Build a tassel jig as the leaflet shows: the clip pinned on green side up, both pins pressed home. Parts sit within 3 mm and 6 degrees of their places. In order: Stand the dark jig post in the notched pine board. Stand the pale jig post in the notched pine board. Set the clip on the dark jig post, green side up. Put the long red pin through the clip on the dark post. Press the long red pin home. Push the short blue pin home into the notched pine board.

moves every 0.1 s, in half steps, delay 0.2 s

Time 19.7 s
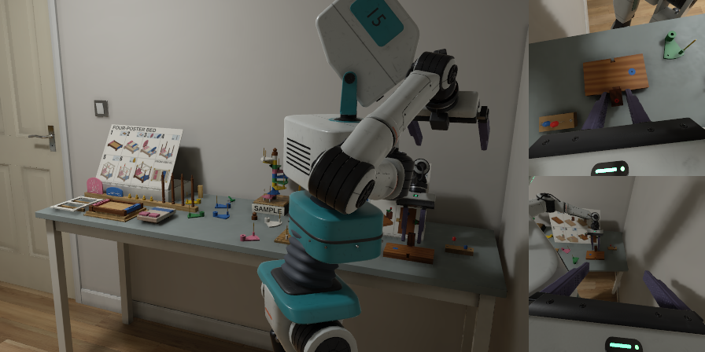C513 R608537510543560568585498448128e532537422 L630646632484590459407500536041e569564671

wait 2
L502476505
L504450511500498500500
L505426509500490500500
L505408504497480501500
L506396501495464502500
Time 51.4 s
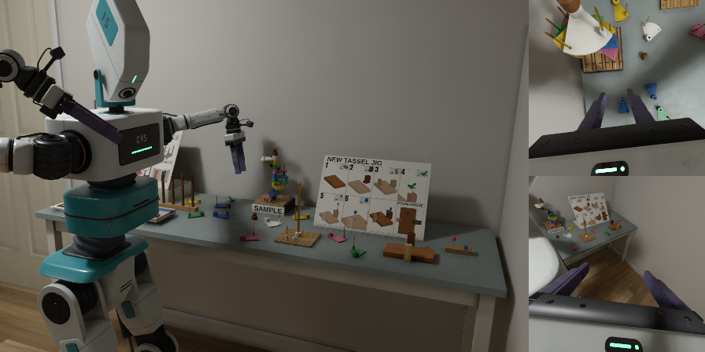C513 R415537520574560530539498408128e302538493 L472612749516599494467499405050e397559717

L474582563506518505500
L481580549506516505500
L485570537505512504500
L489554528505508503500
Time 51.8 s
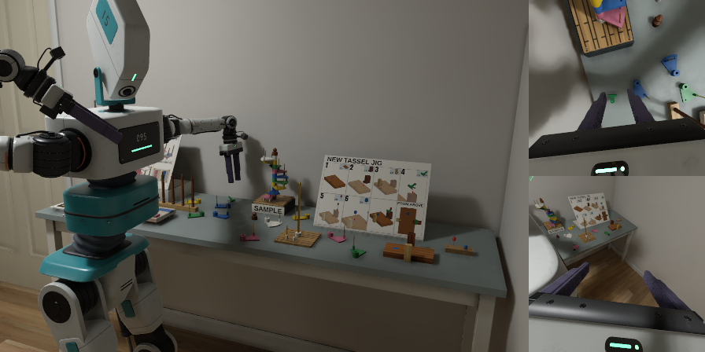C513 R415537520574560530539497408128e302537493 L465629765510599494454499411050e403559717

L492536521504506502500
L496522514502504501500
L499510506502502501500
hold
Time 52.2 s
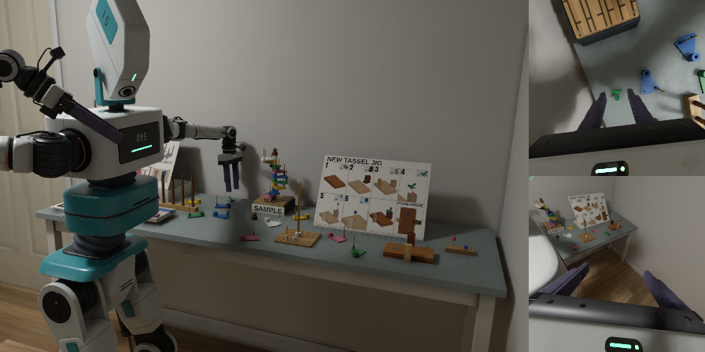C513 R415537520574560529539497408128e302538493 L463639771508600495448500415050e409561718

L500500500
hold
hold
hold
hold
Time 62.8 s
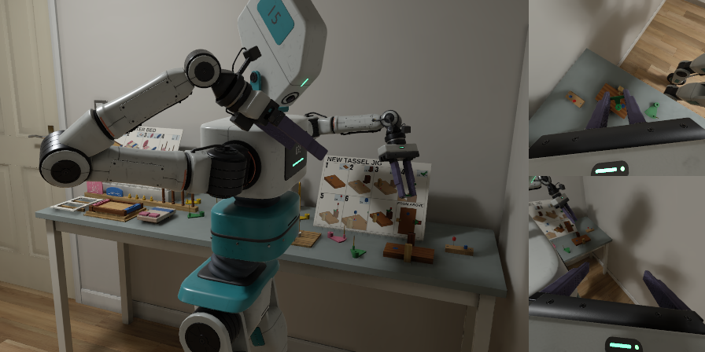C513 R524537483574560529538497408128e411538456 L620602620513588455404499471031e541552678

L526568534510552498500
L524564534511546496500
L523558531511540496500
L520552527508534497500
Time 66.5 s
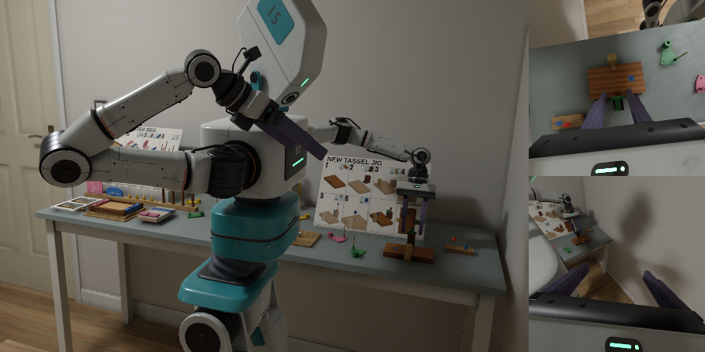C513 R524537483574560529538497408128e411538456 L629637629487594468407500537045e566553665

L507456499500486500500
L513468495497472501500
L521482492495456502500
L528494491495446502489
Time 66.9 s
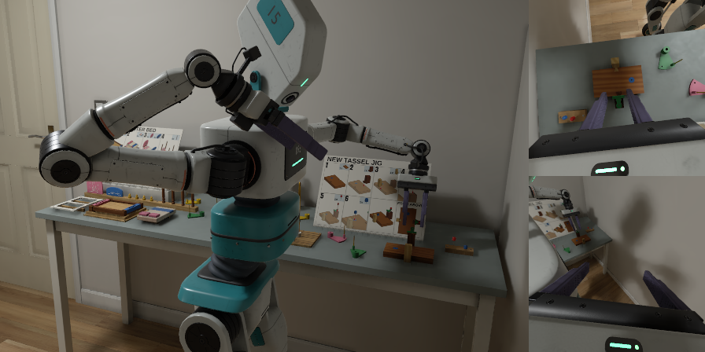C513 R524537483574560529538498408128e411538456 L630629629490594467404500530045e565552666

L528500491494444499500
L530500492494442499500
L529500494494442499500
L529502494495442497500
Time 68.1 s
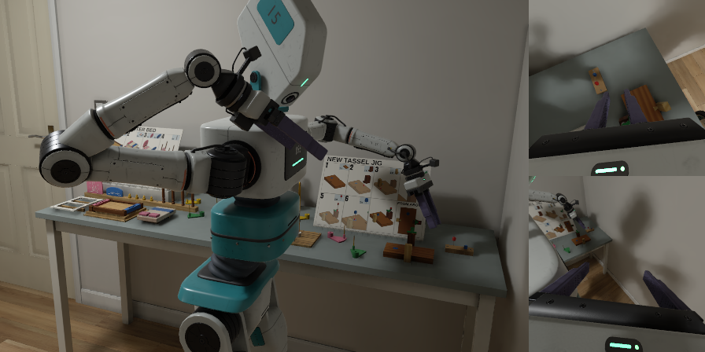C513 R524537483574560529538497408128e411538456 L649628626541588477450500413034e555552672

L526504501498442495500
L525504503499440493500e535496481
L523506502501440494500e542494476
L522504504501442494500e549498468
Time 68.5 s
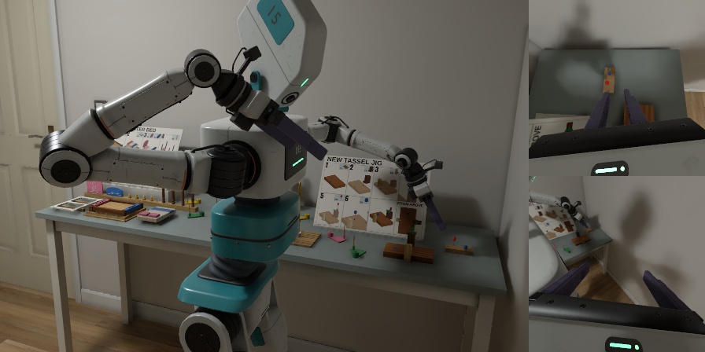C513 R524537483574560529538497408128e411538456 L654629626550586493486500401034e558553671

L522506504501442494500
L522506504501442494500
L519506502503446495500
L516506503503454495500
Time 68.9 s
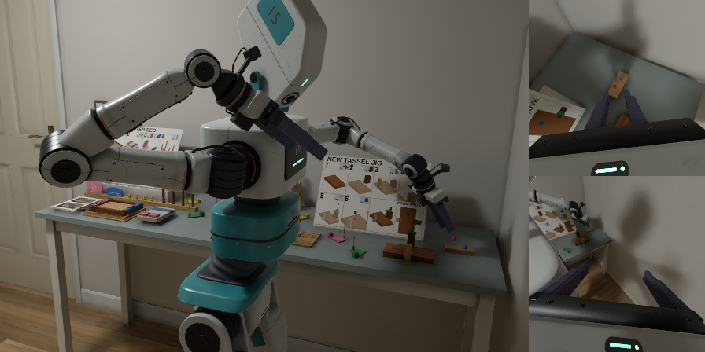C513 R524537483574560529538497408128e411538456 L659631627552584516530500405034e568552664

L513504502502462496500
L508504502501470498500
L506502501501480498500
L504502500501488498500
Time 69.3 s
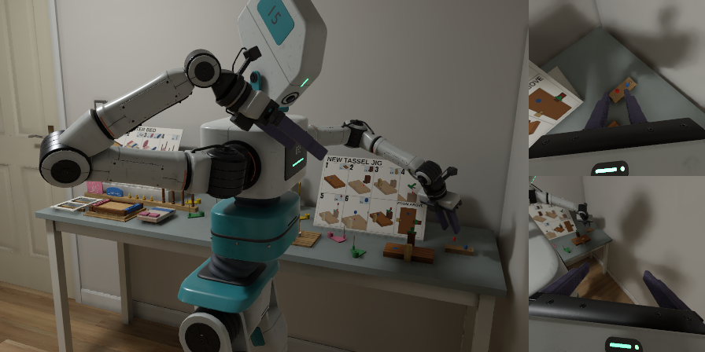C513 R524537483574560529538497408128e411538456 L662632627546582535561500421034e579554652

hold
hold
hold
hold
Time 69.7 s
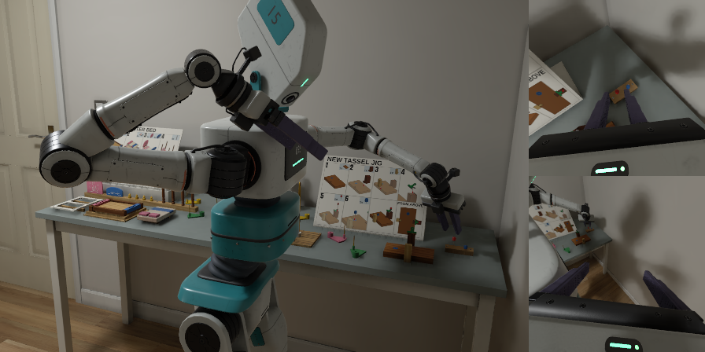C513 R524537483574560529538497408128e411538456 L663632627544581538565500424034e581555650

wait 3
L509514509
L518530518
L518536518
L517532515
L513524510
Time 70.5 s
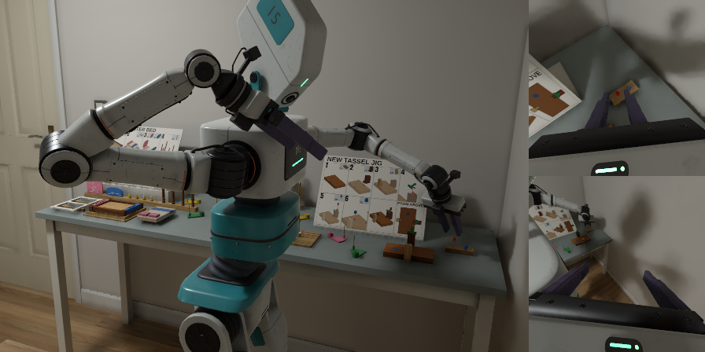C513 R524537483574560529538498408128e411538456 L665636630544581538565500424034e582557649

L510514507
L505508504
hold
hold
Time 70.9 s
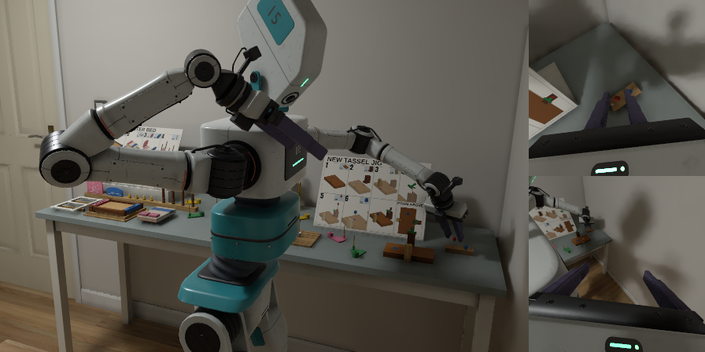C513 R524537483574560529538497408128e411538456 L668641632544581538565500424034e582558648

L500498500500498500466
hold
hold
hold
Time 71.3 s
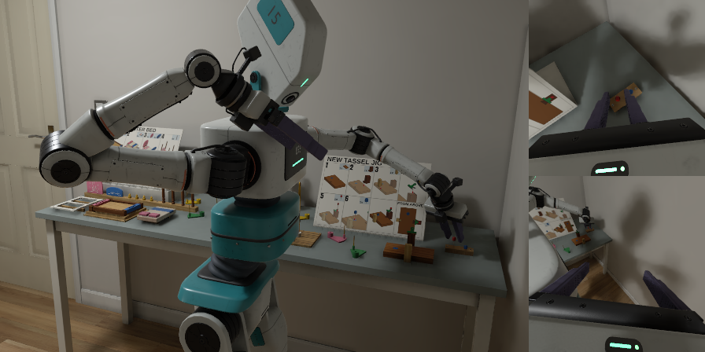C513 R524537483574560529538497408128e411538456 L668641632544581538566500425034e582558648

hold
hold
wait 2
L500494500e504490497
L500488500
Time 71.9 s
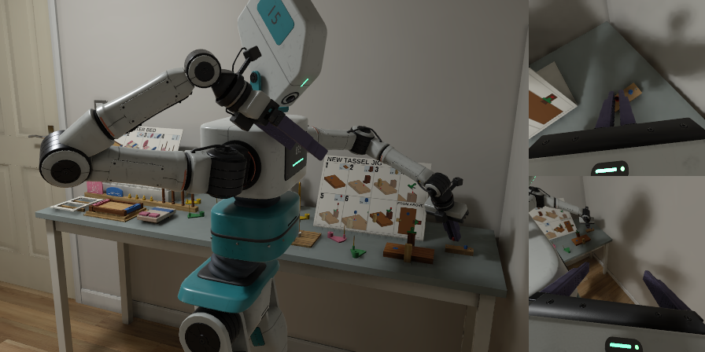C513 R524537483574560529538497408128e411538456 L668641632544581538566500425011e582558648

L500484500
L496482498
L480472500
L461462499
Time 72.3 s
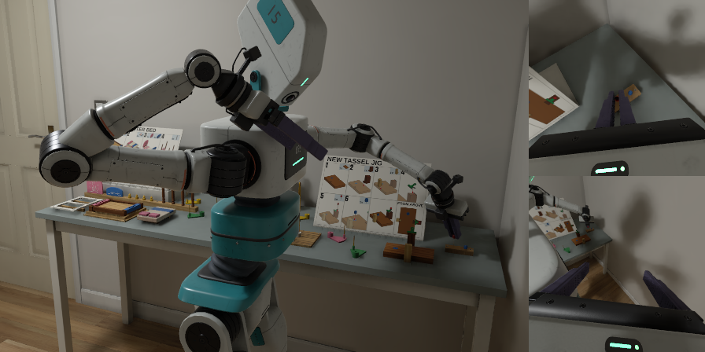C513 R524537483574560529538497408128e411538456 L668638632544581538566500425011e582556648

L436452500
L413448501502500501500
L407442500
L407444500
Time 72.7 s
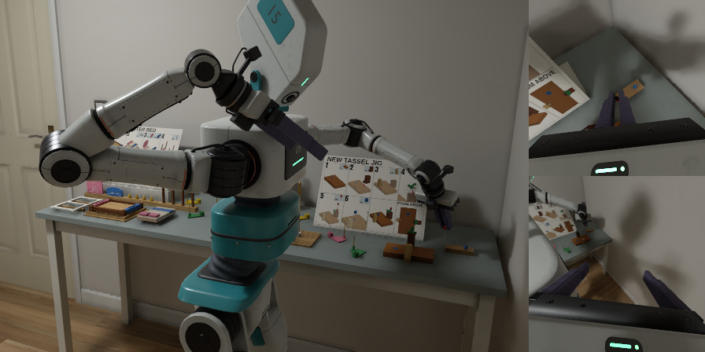C513 R524537483574560529538498408128e411538456 L657629632545581538566499424011e577553655

L411460500
L420478500
L434498500
L446510501
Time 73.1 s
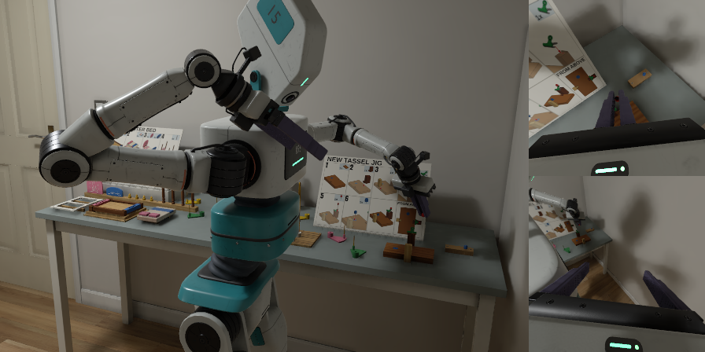C513 R524537483574560529538498408128e411538456 L637619631545581539565500424011e566551665

L462514502
L478510500
L491506500
hold
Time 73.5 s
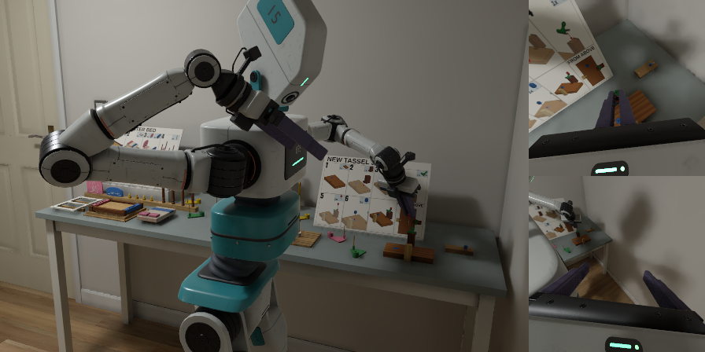C513 R524537483574560529538498408128e411538456 L627620632544581539566500425011e560552669

L500500500
hold
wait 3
L511502510
L522506519
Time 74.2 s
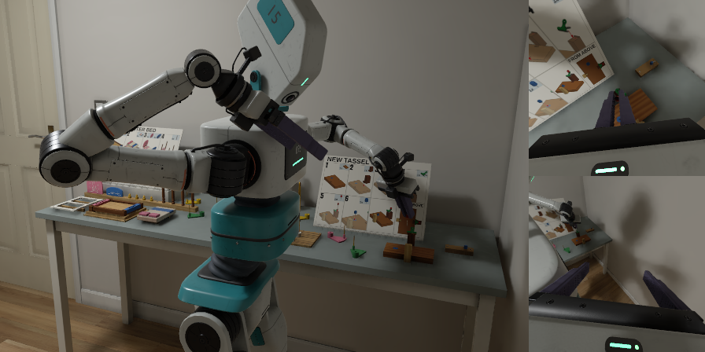C513 R524537483574560529538497408128e411538456 L626621631544581539566500425011e560552669

L527506522
L526506519
L519504516
L513502510
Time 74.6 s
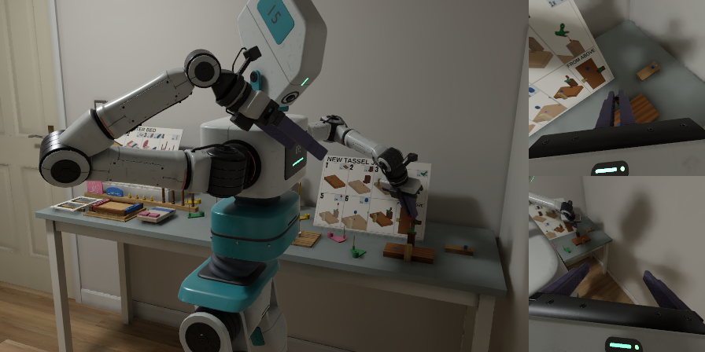C513 R524537483574560529538497408128e411538456 L631622635544581539566501425011e559552670

hold
hold
L500500500
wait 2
L500504500
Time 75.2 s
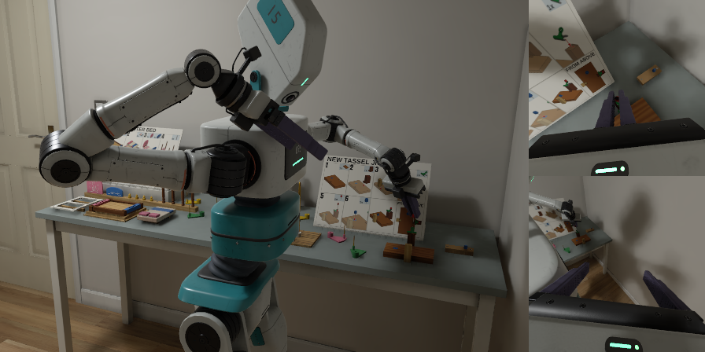C513 R524537483574560529538497408128e411538456 L633622637544581539566500425011e559552670

L500508500
L500508500
L500508500
L498508499
L498508499
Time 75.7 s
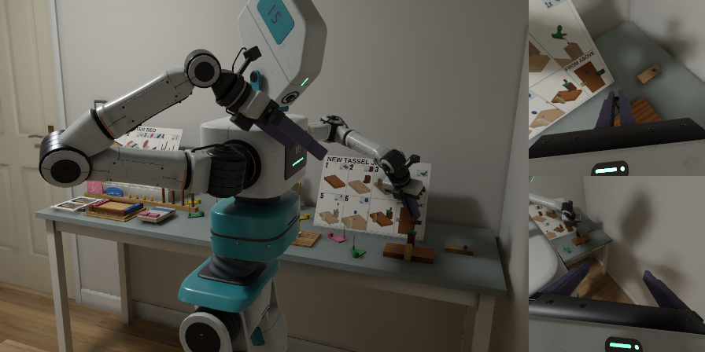C513 R524537483574560529538498408128e411538456 L633624637544581539566500425011e559552670

L500506500
hold
hold
hold
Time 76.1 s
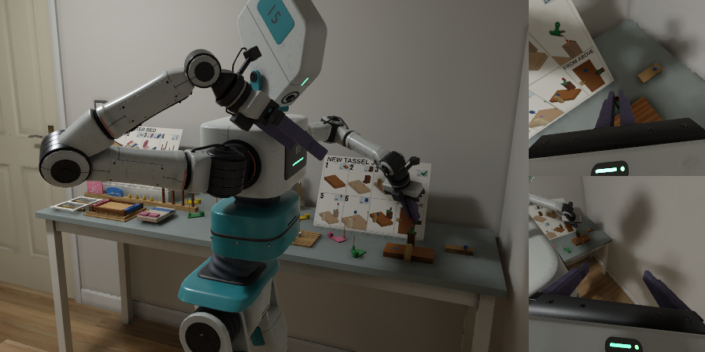C513 R524537483574560529538497408128e411538456 L633625637544581539566500425011e560552669

L500504500
L500508500
L500512500
L498514499
L498518499
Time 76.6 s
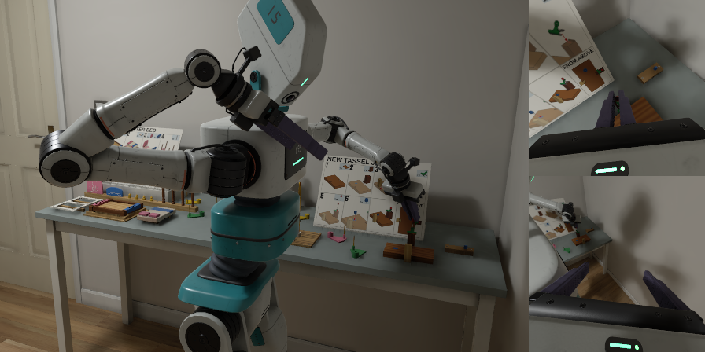C513 R524537483574560529538498408128e411538456 L633626637544581539566500425011e560553669

L500518500
L500512500
hold
hold
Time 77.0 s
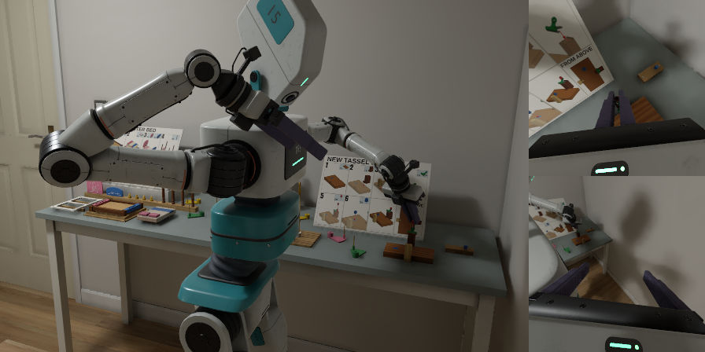C513 R524537483574560529538497408128e411538456 L633628637545580539566500425011e560553669

L498506499
L498502499499500502512
hold
hold
hold
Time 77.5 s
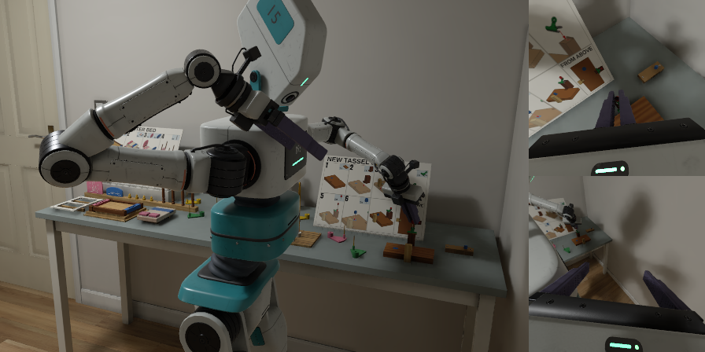C513 R524537483574560529538497408128e411538456 L633628637544580539566501425011e560553669

hold
hold
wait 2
L500478500497500501500
L500462500496500505478
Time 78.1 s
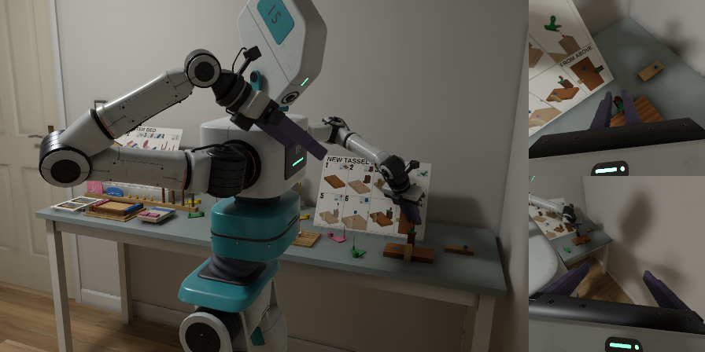C513 R524537483574560529538497408128e411538456 L633628637544581539566501425023e560553669

L500474500484500519500
L498494499471500533500
L497502496468500536500
L495504496470500535500
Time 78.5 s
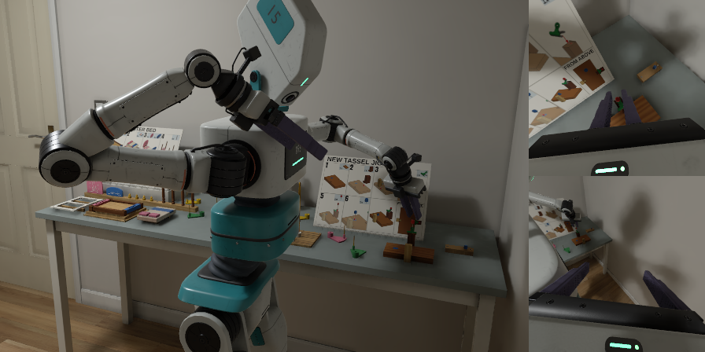C513 R524537483574560529538498408128e411538456 L633623637538586534566501425023e559552670

L495504496473500529500
Re499500502 L495504496477500525500e515490492
L495504496482500520500
L497502496486500515500
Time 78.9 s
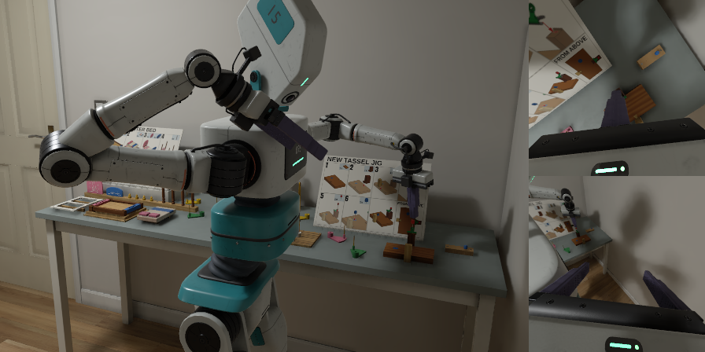C513 R524537483574560529538498408128e411538456 L632624636514598513566500425000e560551669

L497502496490500513500
L499502497494500508500
L500510500
L501516503
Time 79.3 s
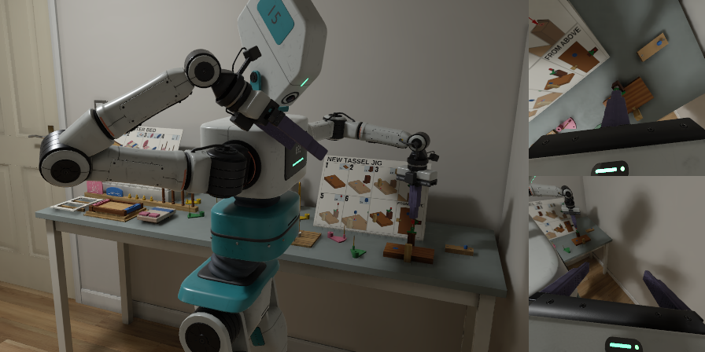C513 R524537483574560529538497408128e411538456 L631624635501600501566500425000e563550667

L501518503500500500500
L500518500
L497524501
L499530502
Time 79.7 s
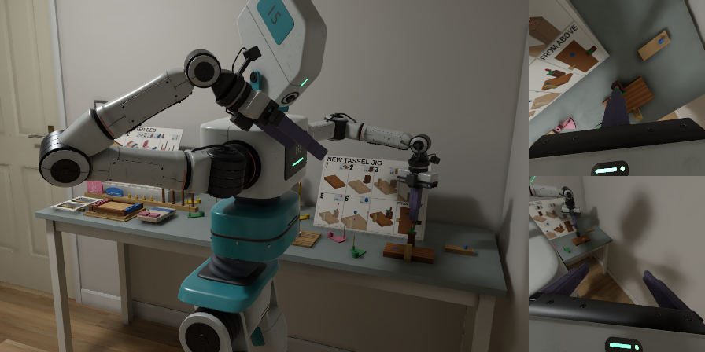C513 R524537483574560529538498408128e411537456 L632626635500600500566500424000e564550667

L498534504
L497532501
L497530501
L497530501
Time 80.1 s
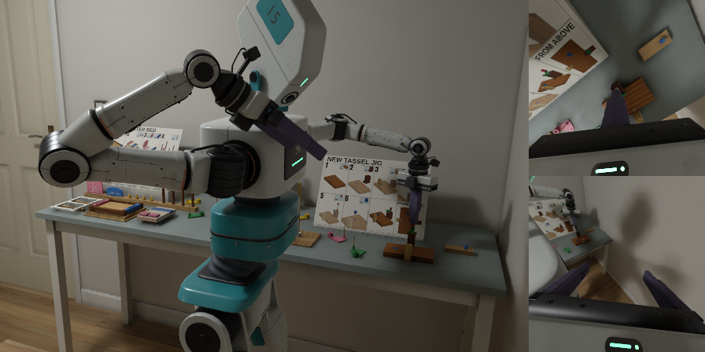C513 R524537483574560529538497408128e411538456 L632629635500600500566500424000e564551667

L496530503
hold
hold
L496506503
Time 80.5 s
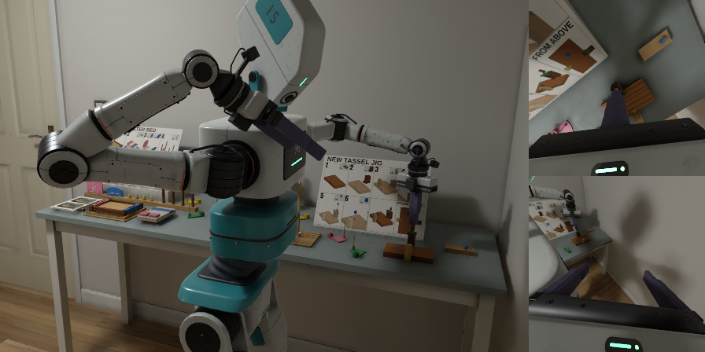C513 R523537483575560529538498408128e411538456 L632630635501600500566500425000e564551666

L502484501502500501535
L533472491507500490500
L565476480517500479500
L592504473528500469500
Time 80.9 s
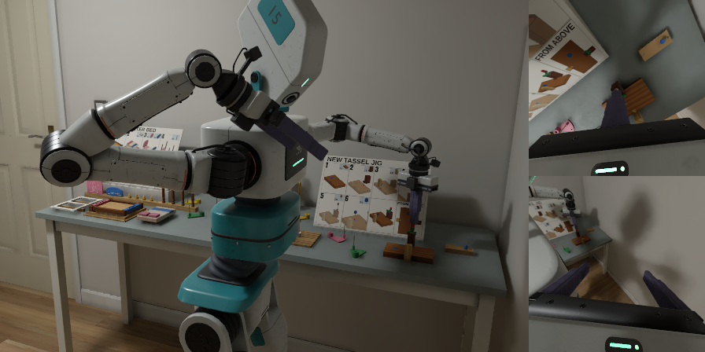C513 R524537483574560529538497408128e411538456 L635627635503600503566500424000e565550666

L610530468533500463500e561500441
L609538470533500463500
L600534472531500464500
L580532476524500469500
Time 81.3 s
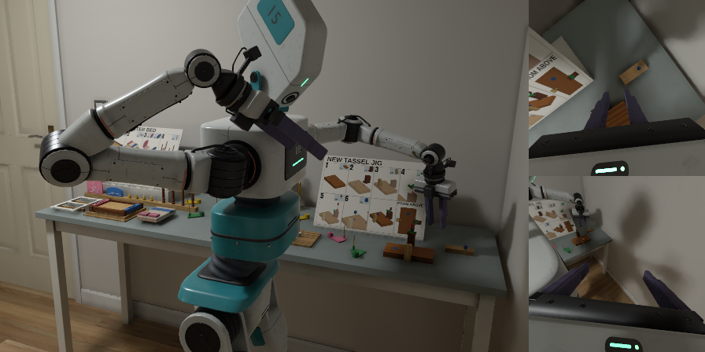C513 R524537483574560529538497408128e411538456 L654630629524595522566501425035e575550658

L564526482517502477500
L545518488512502484500
L526512492507500490500
L512506497503500495500
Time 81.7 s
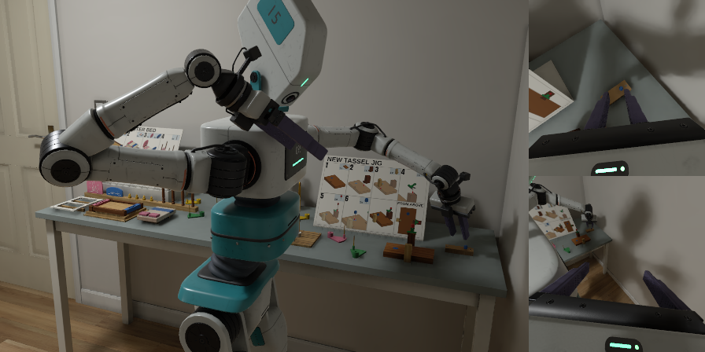C513 R524537483574560529538497408128e411537456 L670636624541583536565501424035e585554644

hold
hold
hold
hold
hold
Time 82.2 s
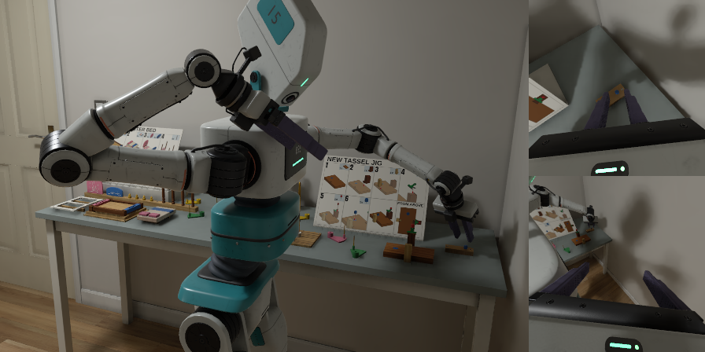C513 R524537483574560529538497408128e411538456 L672638624544581538565500424035e587556641

hold
L509516509
L516532517502500501500
L518536518
L517532515
L515524511
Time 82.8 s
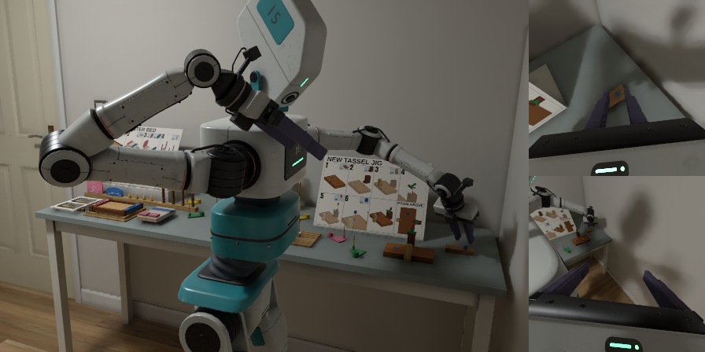C513 R524537483574560529538497408128e411538456 L674641626544581539566500424035e587558639

L508516506
L503508504
L501502503
hold
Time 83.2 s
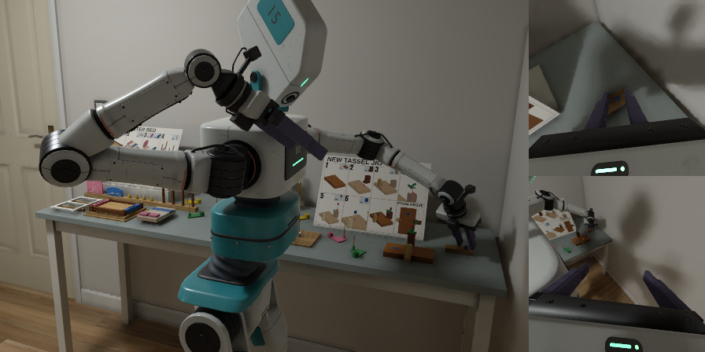C513 R524537483574560529538497408128e411538456 L677646628544581539565501424035e588561637

L500500500500500500465
hold
hold
hold
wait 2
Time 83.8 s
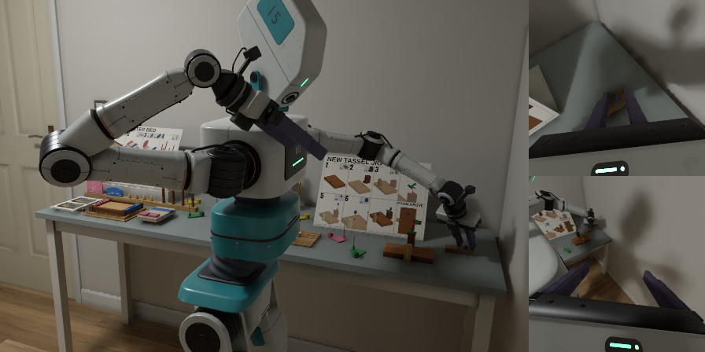C513 R524537483574560529538497408128e411538456 L677647628544581539565501424030e588561637

hold
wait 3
L500494500
L500486500
L500482500
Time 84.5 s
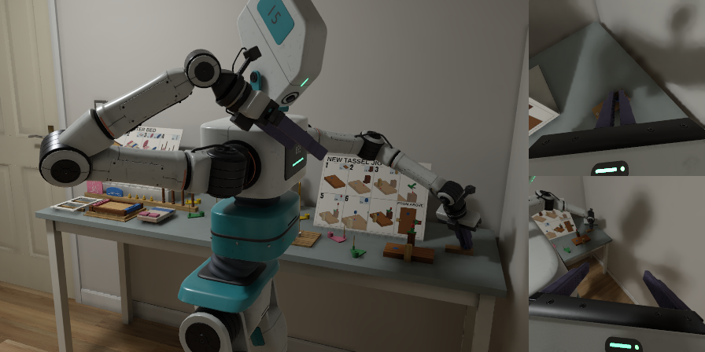C513 R524537483574560529538498408128e411538456 L677647628544581539565501424010e588561637

L496482500
L477474498e492480523
L452466495e480472542
L421464494e469470556
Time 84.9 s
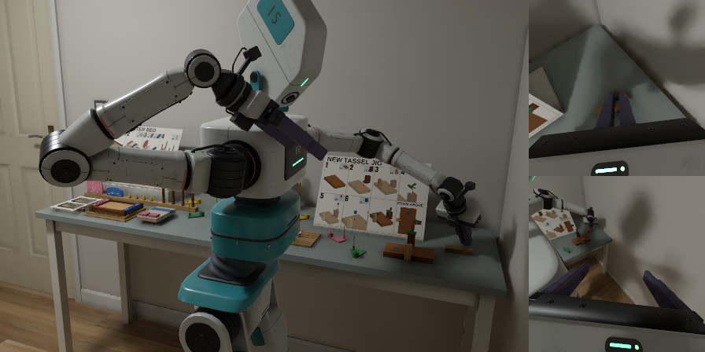C513 R524537483574560529538498408128e411538456 L676643628544581539565501424010e588559638

L402462491
L399452490
L401444489
L399452490
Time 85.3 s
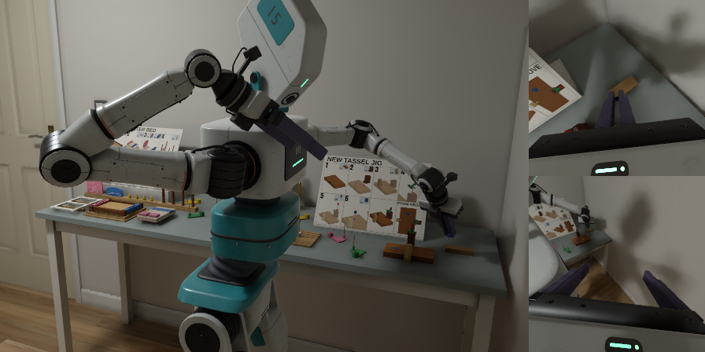C513 R524537483574560529538498408128e411538456 L658634626545581538565500424010e581553650

L394470490
L392498489
L396524490e476506522
L410544493e489506510
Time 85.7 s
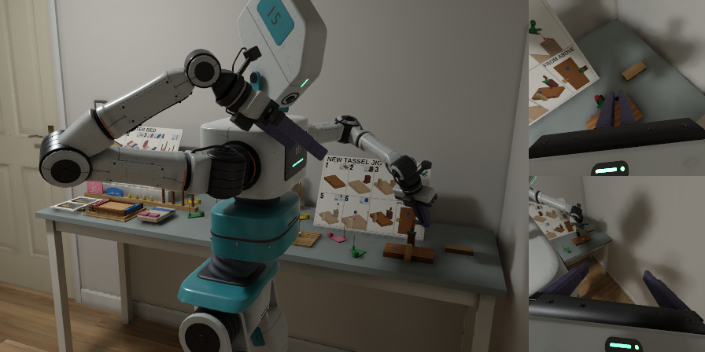C513 R524537483574560529538498408128e411538456 L633626623545581538565500424010e570551662

L426552492
L443550495
L455540496
L470526497
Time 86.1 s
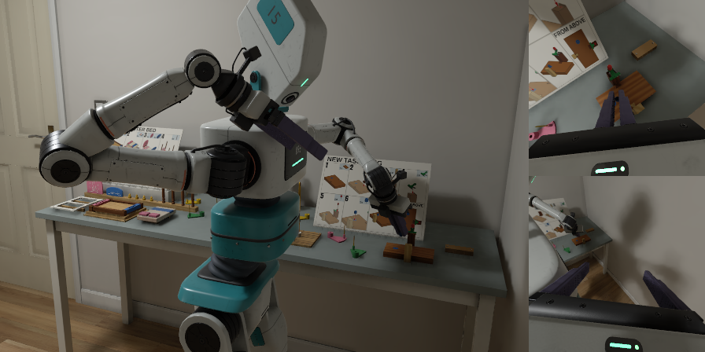C513 R524537483574560529538498408128e411538456 L617635622544581539565500424010e568553663

L481516498
L492510498
hold
L500500500
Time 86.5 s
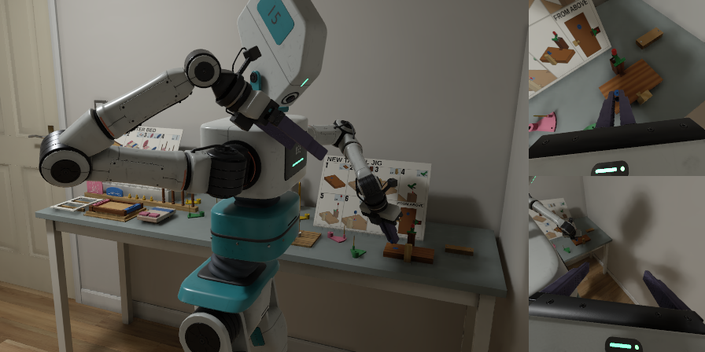C513 R524537483574560529538497408128e411538456 L611640621544581539565501424010e569555663

hold
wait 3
L513504510
L524510520
L523510522
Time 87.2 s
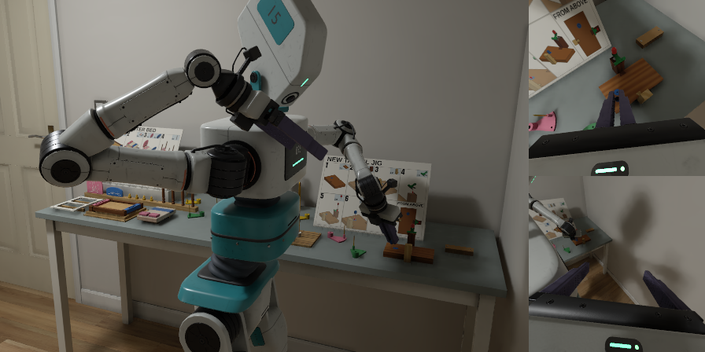C513 R524537483574560529538498408128e411538456 L612640622544581539565501424010e569555663

L515508516
L508508506
L504510502
L500512500
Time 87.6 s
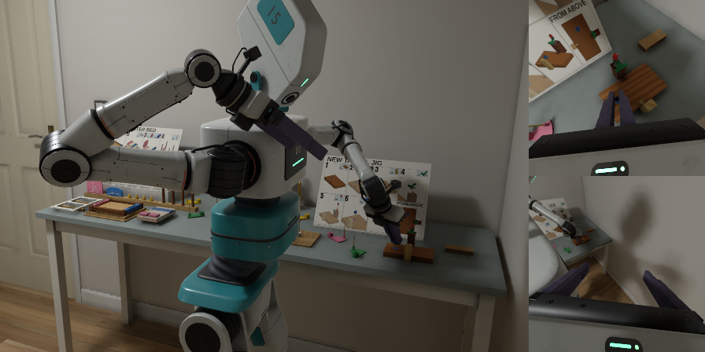C513 R524537483574560529538497408128e411538456 L616642626544581539565501424010e567555664

L498512499
L498512499
hold
hold
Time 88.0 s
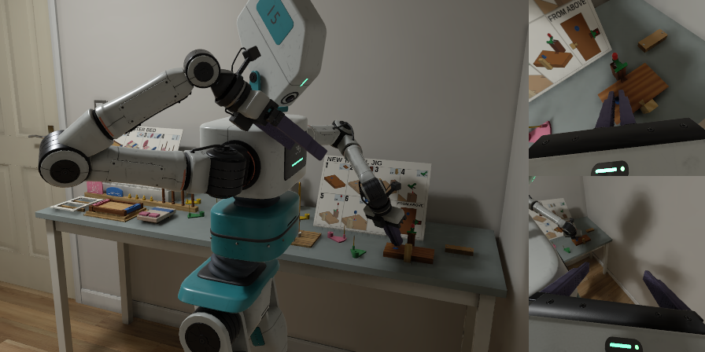C513 R524537483574560529538497408128e411538456 L616643626545580539566500424010e568556664

L498504499
L498498499497500501500
L500492500
L500490500
L499500502
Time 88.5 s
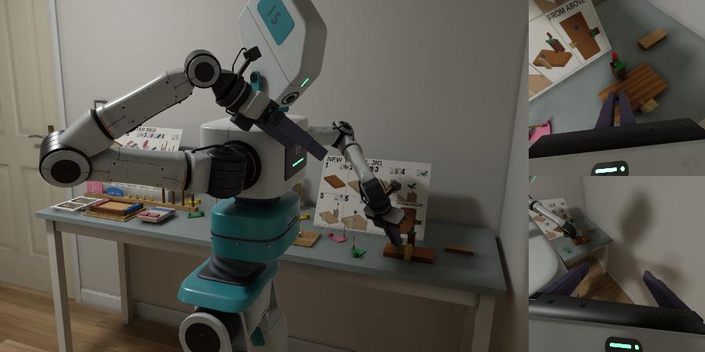C513 R524537483574560529538497408128e411538456 L616644626544581539565500424010e567556664

L501510503
L500512500
L501510498
L498512499
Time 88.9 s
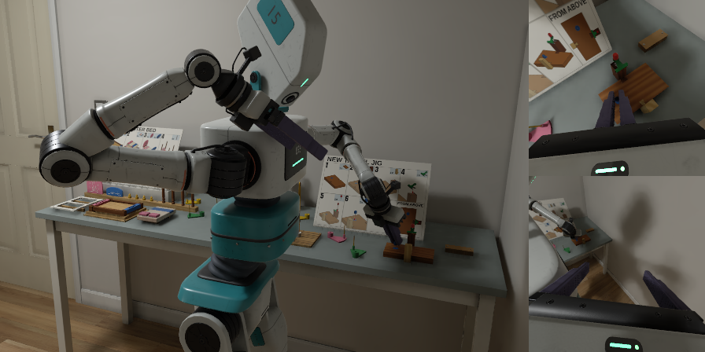C513 R524537483574560529538498408128e411538456 L616643626544581539566500424010e567556665

hold
hold
L500504500
L500498500
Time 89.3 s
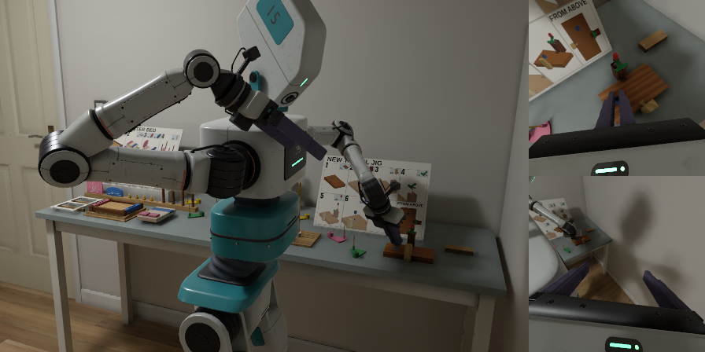C513 R524537483574560529538497408128e411538456 L616643626545580539566500425010e567556664

L501494498
L501492498
L501500498
L502508501
